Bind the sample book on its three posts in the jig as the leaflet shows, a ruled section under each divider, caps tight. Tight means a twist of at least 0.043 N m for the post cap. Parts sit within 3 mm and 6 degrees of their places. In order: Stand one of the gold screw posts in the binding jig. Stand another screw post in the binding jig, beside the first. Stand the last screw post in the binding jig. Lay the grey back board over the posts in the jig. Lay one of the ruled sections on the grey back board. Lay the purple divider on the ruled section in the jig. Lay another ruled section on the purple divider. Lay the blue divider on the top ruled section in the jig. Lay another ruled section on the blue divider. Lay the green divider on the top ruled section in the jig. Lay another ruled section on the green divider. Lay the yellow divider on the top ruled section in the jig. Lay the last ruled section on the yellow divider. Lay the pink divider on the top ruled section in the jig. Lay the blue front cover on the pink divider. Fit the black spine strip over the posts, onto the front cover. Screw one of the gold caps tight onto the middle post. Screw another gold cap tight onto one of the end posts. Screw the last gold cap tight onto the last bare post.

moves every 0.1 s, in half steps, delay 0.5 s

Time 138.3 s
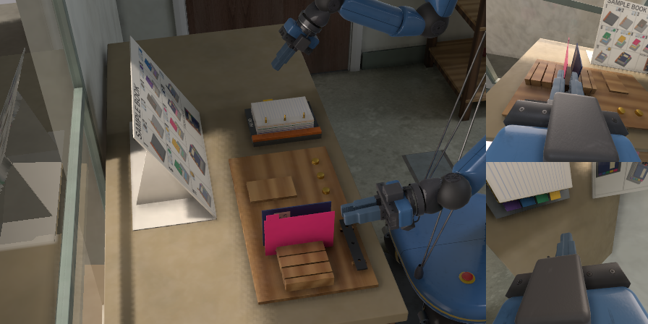C539 R504744656437576486424436490000e613727682 L533745511402511486486500599013e646730577

L482502499
L466504496
L462504495
L466504494
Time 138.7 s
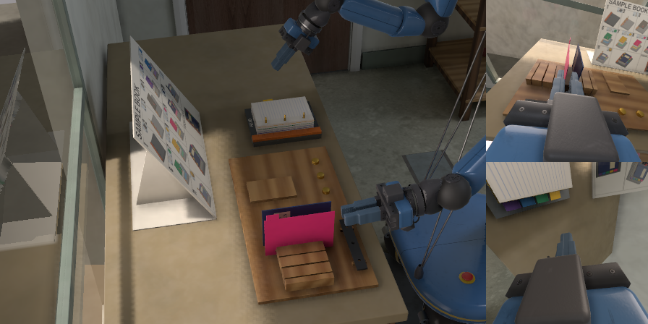C539 R504744656437576486424436490000e613727682 L533745511402511485485500599013e646730577

L480502498
L494500500
hold
L502498501500502500486
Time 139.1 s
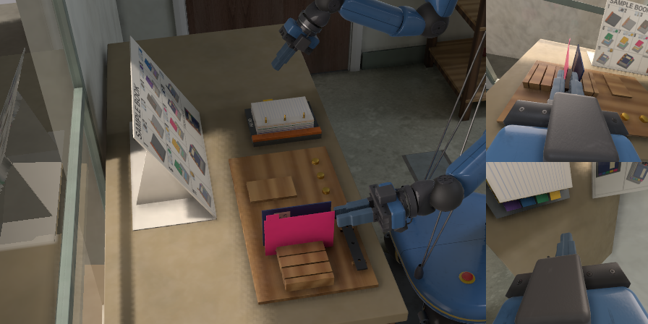C539 R504744656437576486424436490000e613727682 L529745510402510485485500599013e643729575

hold
hold
hold
hold
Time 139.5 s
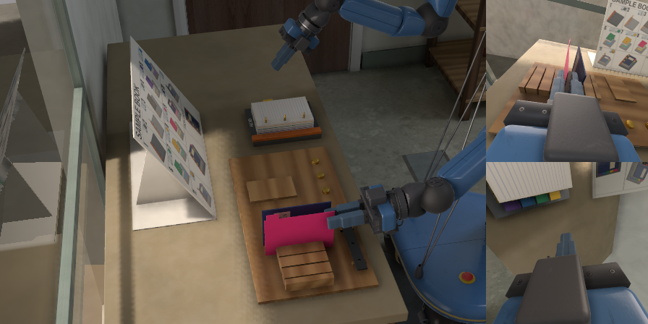C539 R503744656437576486424436490000e613727682 L525746510402511485485500599013e640729573

hold
hold
L500478500
L502454501
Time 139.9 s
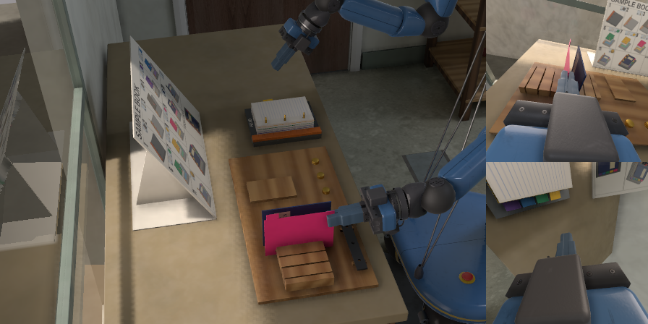C539 R503744656437576486424436489000e613727682 L525746510402511486486500599000e640729572

L502428501
L504410501
L504396501
L504392501
L501390502
L500394506498500499500
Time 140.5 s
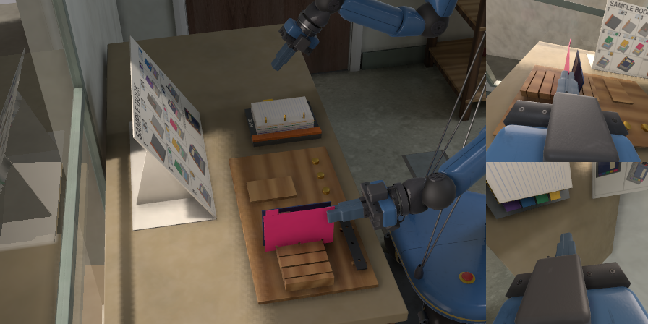C539 R503744656437576486424436489000e613727682 L525741510402511486486500599000e641729573

L498412520492500498500
L497434532487500496500
L495462538485502494500
L492482539483502493500
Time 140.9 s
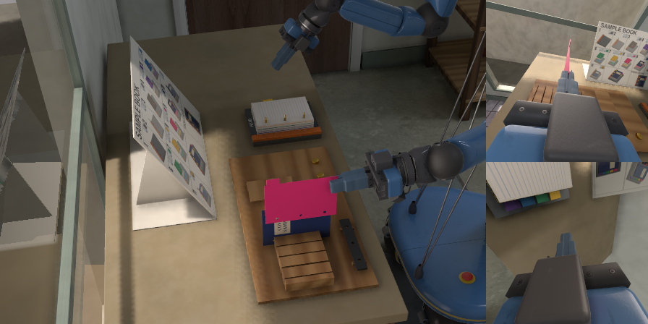C539 R504744656437576486424436490000e613727682 L526719510402511486486500599000e640729572

L492496541483502495500
L493502550479502494500
L492510569472502490500
L491518587464504487500
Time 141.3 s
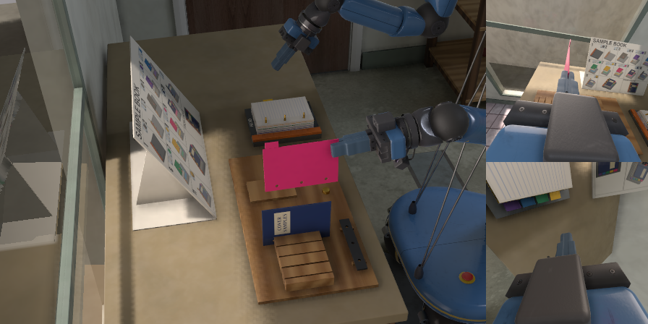C539 R503744656437576486424436489000e613727682 L526700514402512485486506599000e637728570

L494526598458506487500
L496532603456506487500
L496536603456506487500
L497540601457506489500
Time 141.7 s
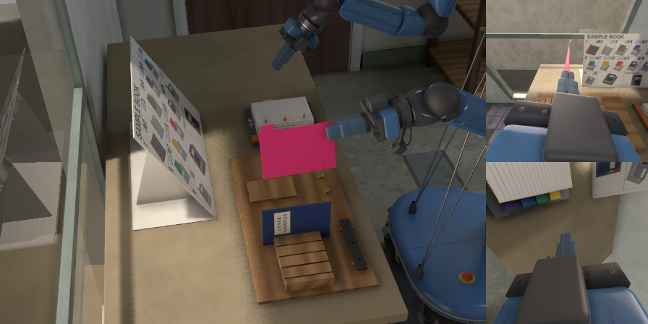C539 R503744656437576486424436489000e613727682 L524698524402515484488521597000e638729573

L497544599457506489500
L497546599457506489500
L498548598459506490500
L499550596461506492500
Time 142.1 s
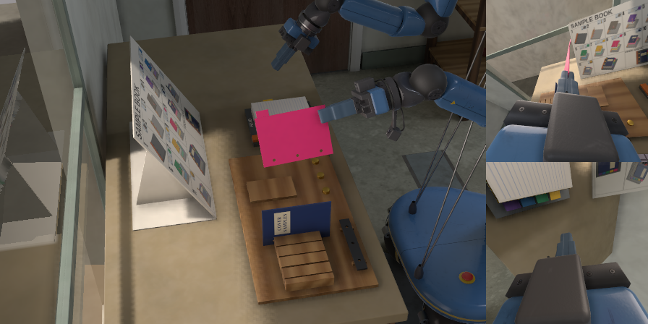C539 R503744656437576486424436490000e613727682 L523704545404520482494550586000e646730579

L499552596462506495500
L499552594463504497500
L498552591465504500500
L498554591466504500500
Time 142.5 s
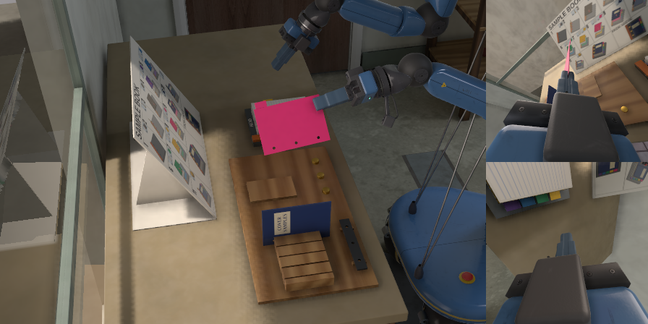C539 R504744656437576486424436489000e613727682 L522713567405521479503576565000e653730580

L496556591470502504500
L497558589473502507500
L497556587472504508500
L496554584475504507500
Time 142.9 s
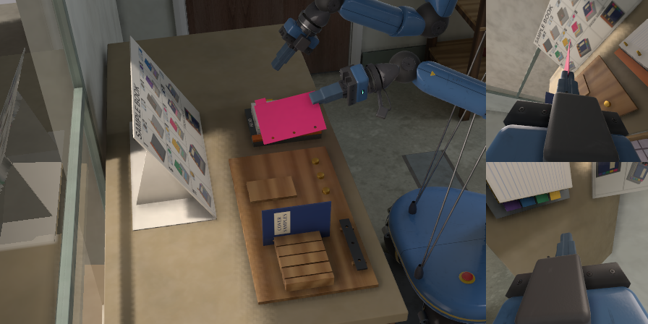C539 R504744656437576486424436490000e613727682 L522725589405518476508592540000e653730578

L495544572482502505500
L493534558486502504500
L495526546
L495518536
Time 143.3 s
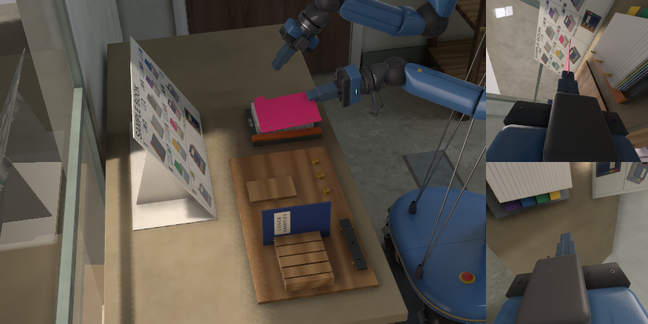C539 R504744656437576486424436490000e613727682 L522738609404510474505598517000e646730581

L496512526
L497508518498500499500
hold
hold
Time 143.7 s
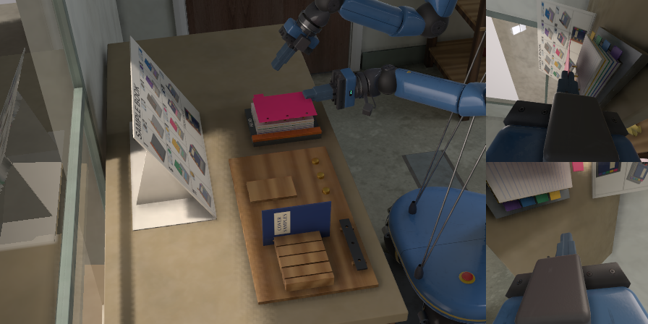C539 R503744656437576486424436490000e613727682 L521748626403500475500600501000e637728589

hold
hold
L502504501
L501508502
